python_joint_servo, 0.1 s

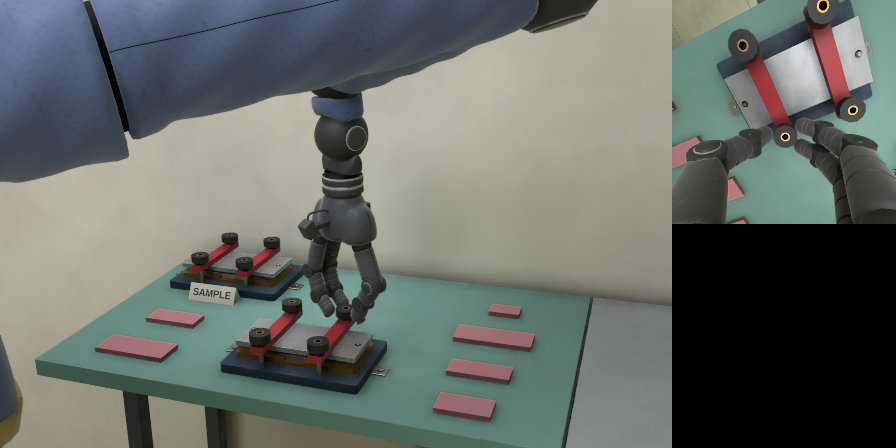R joints 102 22 -111 107 -71 5 83, 702 -20 874, 1 0 -100, -2 100 0, 28, tips 0 -26 176, 15 24 178, -15 25 178. Torso joints 668. Base. Camera -56 -875 1376, 62 72 -31, 75 -66 -2
arm.servo_j([1.778, 0.380, -1.942, 1.874, -1.238, 0.084, 1.451])
arm.gripper.move(0.028)
arm.move_thumb(0.000, -0.026, 0.176)
arm.move_index(0.015, 0.024, 0.178)
arm.move_middle(-0.015, 0.025, 0.178)
torso.move(0.668)
base.move(0.000, 0.000, 0.000)

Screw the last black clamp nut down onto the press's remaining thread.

arm.servo_j([1.808, 0.370, -1.984, 1.875, -1.195, 0.104, 1.022])
arm.gripper.move(0.030)
arm.move_thumb(0.000, -0.027, 0.176)
arm.move_index(0.015, 0.025, 0.178)
arm.move_middle(-0.015, 0.026, 0.178)
